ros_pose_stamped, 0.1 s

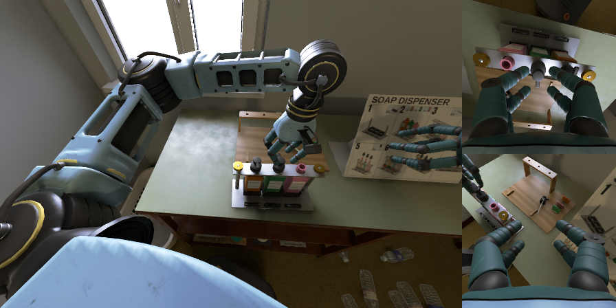R 540 -230 250, 30 70 -64, 91 -41 -2, 50, tips 19 -33 131, 19 33 131, -19 33 131, -19 -33 131. L 424 25 206, 0 1 -100, -54 84 1, 28, tips 18 22 131, 19 -22 131, -19 -22 131, -19 22 131. Base. Camera 122 32 534, 57 28 -77, 44 -90 0
right_pose: {position: {x: 0.5402, y: -0.2304, z: 0.2496}, orientation: {x: -0.762, y: -0.491, z: -0.350, w: 0.236}}
right_gripper: {position: 0.0504}
right_thumb: {thumb_x: 0.0185, thumb_y: -0.0334, thumb_z: 0.1311}
right_index: {index_x: 0.0186, index_y: 0.0332, index_z: 0.1310}
right_middle: {middle_x: -0.0186, middle_y: 0.0332, middle_z: 0.1310}
right_ring: {ring_x: -0.0186, ring_y: -0.0328, ring_z: 0.1307}
left_pose: {position: {x: 0.4244, y: 0.0247, z: 0.2058}, orientation: {x: -0.283, y: 0.959, z: 0.003, w: 0.000}}
left_gripper: {position: 0.0282}
left_thumb: {thumb_x: 0.0185, thumb_y: 0.0224, thumb_z: 0.1314}
left_index: {index_x: 0.0186, index_y: -0.0221, index_z: 0.1312}
left_middle: {middle_x: -0.0186, middle_y: -0.0216, middle_z: 0.1310}
left_ring: {ring_x: -0.0186, ring_y: 0.0220, ring_z: 0.1311}
base: {forward: 0.0000, left: 0.0000, turn_left: 0.000}

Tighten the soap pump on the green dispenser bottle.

right_pose: {position: {x: 0.5402, y: -0.2303, z: 0.2497}, orientation: {x: -0.762, y: -0.492, z: -0.349, w: 0.236}}
right_gripper: {position: 0.0508}
right_thumb: {thumb_x: 0.0186, thumb_y: -0.0330, thumb_z: 0.1305}
right_index: {index_x: 0.0186, index_y: 0.0337, index_z: 0.1306}
right_middle: {middle_x: -0.0186, middle_y: 0.0333, middle_z: 0.1309}
right_ring: {ring_x: -0.0186, ring_y: -0.0329, ring_z: 0.1307}
left_pose: {position: {x: 0.4239, y: 0.0240, z: 0.2084}, orientation: {x: -0.528, y: 0.849, z: 0.003, w: -0.001}}
left_gripper: {position: 0.0271}
left_thumb: {thumb_x: 0.0184, thumb_y: 0.0215, thumb_z: 0.1312}
left_index: {index_x: 0.0186, index_y: -0.0214, index_z: 0.1315}
left_middle: {middle_x: -0.0186, middle_y: -0.0219, middle_z: 0.1310}
left_ring: {ring_x: -0.0186, ring_y: 0.0221, ring_z: 0.1314}
base: {forward: 0.0000, left: -0.0001, turn_left: 0.000}
